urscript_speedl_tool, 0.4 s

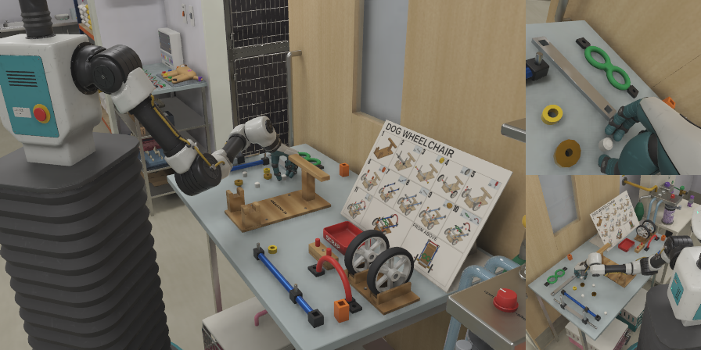R 38 716 1539, 0 100 0, 79 0 62, 27, tips 16 27 124, 24 69 125, 6 68 125, -10 40 60, -22 40 54. Base. Camera 734, -2 42 91, 100 5 0

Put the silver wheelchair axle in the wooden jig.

speedl(in_tool([0.000, 0.001, -0.073, 0.00, 0.00, 0.00]), a=5)
rq_move(187)
set_thumb([-0.003, 0.002, 0.000])
set_index([0.000, 0.000, 0.000])
set_middle([0.000, 0.000, 0.000])
set_ring([0.000, -0.001, 0.003])
set_little([0.002, -0.003, 0.010])
set_base([0.000, 0.000, 0.000])
